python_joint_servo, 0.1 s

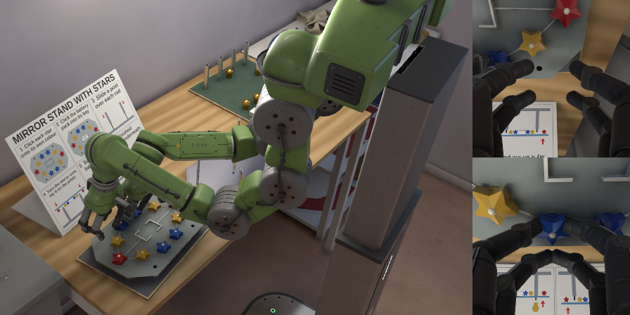R joints -50 31 3 63 136 105 103, 481 202 57, 27 1 -96, -5 100 0, 15, tips 18 -14 146, 18 18 145, -18 5 143, -18 -4 143. L joints 20 -8 34 90 126 141 17, 459 333 111, 11 3 -99, -3 100 2, 34, tips 18 25 147, 18 -25 146, -18 -24 146, -18 25 146. Torso joints 734. Base. Camera -278 1028 1172, 37 -68 -64, -84 -54 8
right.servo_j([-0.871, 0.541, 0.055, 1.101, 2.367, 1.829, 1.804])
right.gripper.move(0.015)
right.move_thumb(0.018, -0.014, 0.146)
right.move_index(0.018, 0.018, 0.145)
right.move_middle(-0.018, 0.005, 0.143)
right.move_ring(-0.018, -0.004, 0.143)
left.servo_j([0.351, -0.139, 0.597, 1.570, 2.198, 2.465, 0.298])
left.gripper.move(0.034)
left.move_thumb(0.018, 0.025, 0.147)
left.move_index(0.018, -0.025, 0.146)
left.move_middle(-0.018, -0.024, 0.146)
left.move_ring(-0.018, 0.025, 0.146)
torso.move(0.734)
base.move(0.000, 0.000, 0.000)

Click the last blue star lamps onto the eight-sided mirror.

right.servo_j([-0.872, 0.543, 0.047, 1.092, 2.370, 1.814, 1.815])
right.gripper.move(0.000)
right.move_thumb(0.018, 0.002, 0.138)
right.move_index(0.018, -0.004, 0.135)
right.move_middle(-0.018, -0.012, 0.133)
right.move_ring(-0.018, 0.012, 0.133)
left.servo_j([0.352, -0.136, 0.598, 1.567, 2.198, 2.467, 0.296])
left.gripper.move(0.040)
left.move_thumb(0.018, 0.029, 0.147)
left.move_index(0.018, -0.029, 0.146)
left.move_middle(-0.018, -0.029, 0.146)
left.move_ring(-0.018, 0.029, 0.146)
